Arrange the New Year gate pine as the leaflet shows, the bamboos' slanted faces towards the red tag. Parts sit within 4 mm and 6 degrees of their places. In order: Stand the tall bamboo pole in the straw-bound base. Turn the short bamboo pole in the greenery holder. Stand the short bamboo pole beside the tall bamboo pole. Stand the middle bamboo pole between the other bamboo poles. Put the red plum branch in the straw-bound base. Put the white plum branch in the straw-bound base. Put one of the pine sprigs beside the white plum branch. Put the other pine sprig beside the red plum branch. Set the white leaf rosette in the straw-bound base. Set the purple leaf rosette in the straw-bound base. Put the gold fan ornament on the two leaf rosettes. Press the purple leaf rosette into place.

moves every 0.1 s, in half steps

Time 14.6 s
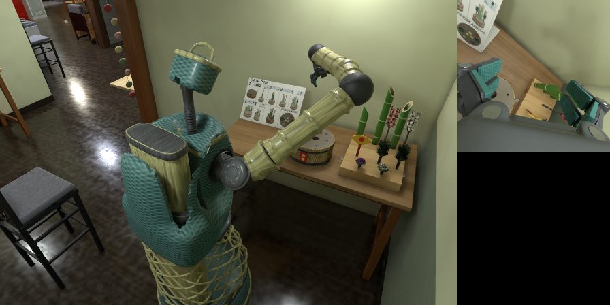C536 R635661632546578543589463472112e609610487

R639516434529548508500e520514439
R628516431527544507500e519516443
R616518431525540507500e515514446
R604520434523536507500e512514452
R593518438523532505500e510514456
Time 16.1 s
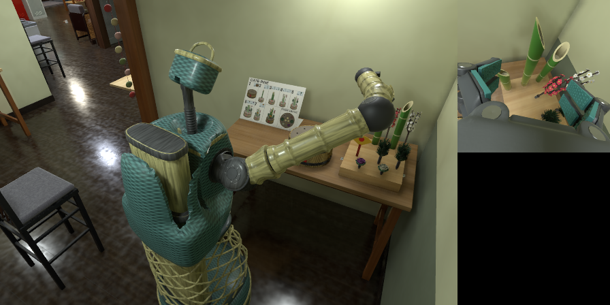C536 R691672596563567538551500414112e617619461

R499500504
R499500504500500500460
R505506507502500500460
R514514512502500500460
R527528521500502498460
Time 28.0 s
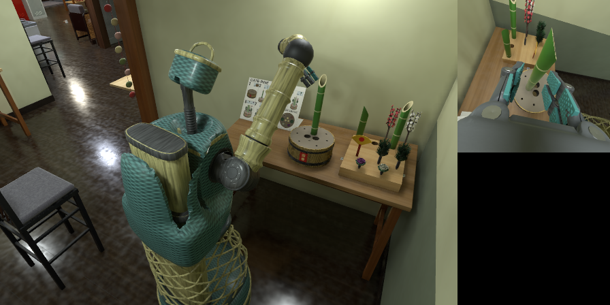C536 R608658631559570460444501417051e565593536

R531466540502464504500
R562484530503456506500
R588496525505446509500
R605510517504440512500
R614520507503436510500
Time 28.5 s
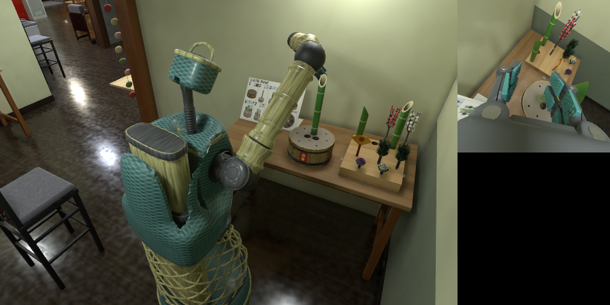C536 R626654639565575490485500401056e577594526

R613530500501434510500
R608534490499434510500
R600538481499434510500
R595544470499434508500
R590550460499436508500
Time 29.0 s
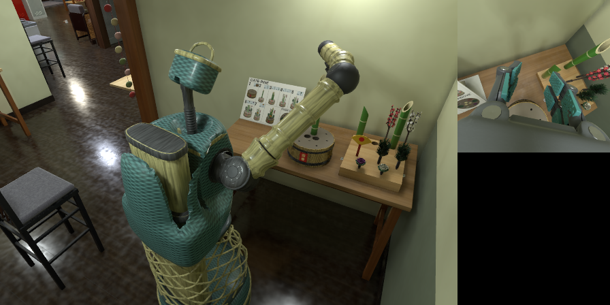C536 R655663636553581527545500411056e604607502

R583552455497436508500
R576556450495434507500
R572558446495434505500
R569558445495436505500
R568556447495440505500
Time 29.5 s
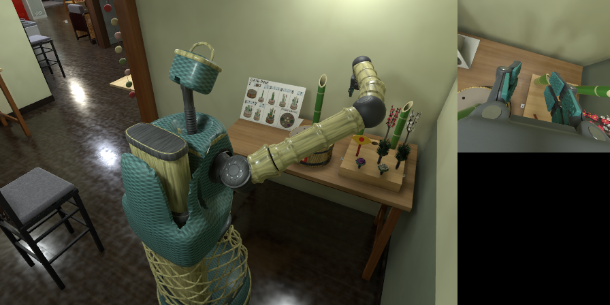C536 R674676623528585545585500447056e623631481

R562552452494444503500
R555546457494450503500
R545544470496460501500
R532548484498468500500
R520550499498478500500
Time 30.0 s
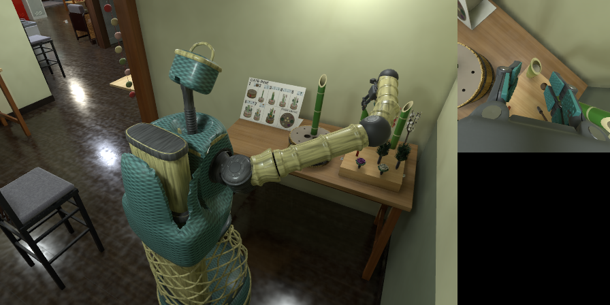C536 R690691612502587549600501494056e630647479

R512550513498488500500
R504538516
R498524512
R497508506500500498500
hold
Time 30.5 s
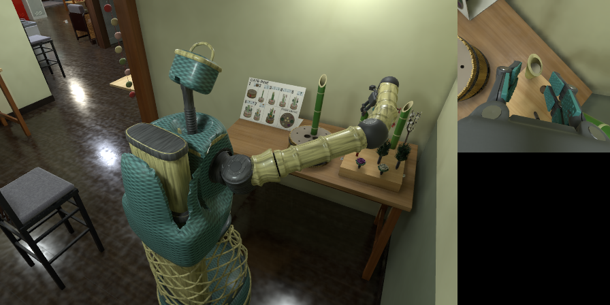C536 R692700614500588548600501499056e630652483

hold
hold
hold
R497508506
R498522512
R498534518
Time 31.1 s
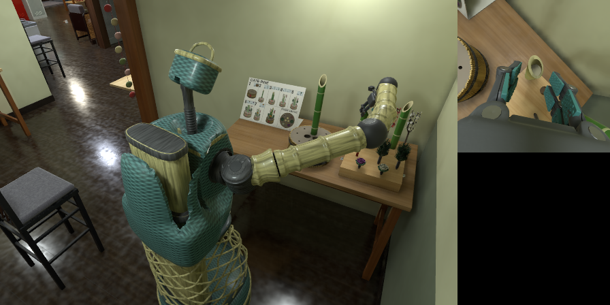C536 R692703616500588548600500500056e631653484

R499542520
R499542522
R499538520
R498528516
R497518510
